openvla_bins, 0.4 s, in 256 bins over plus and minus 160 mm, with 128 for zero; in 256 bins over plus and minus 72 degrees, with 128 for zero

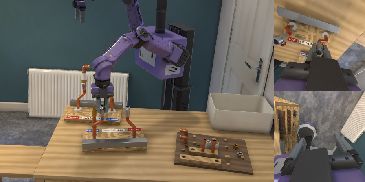R -376 -476 2152, -5 91 40, -46 -38 80, 94. L -158 84 1491, -5 91 41, -97 5 -22, 23. Base. Camera 878, 4 -91 -41

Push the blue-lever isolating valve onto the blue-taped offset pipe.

128 128 128 128 128 128 255 127 135 131 128 128 128 0 128 128 128
